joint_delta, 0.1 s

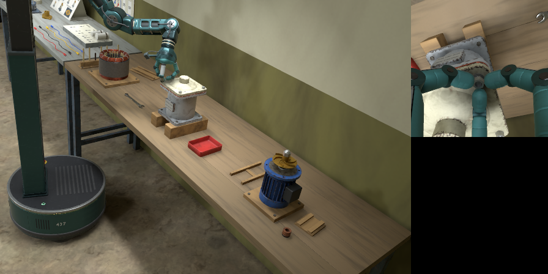R joints 27 36 62 -40 -98 -94, 490 -282 229, 1 0 -100, 48 88 1, 15, tips 0 -16 136, 13 8 136, -13 8 136. Torso joints 834. Base. Camera -3 -1971 986, 35 79 -51, 94 -33 13

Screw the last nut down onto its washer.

R509429628551635244503t500499500i501501500m498501500 B500500500
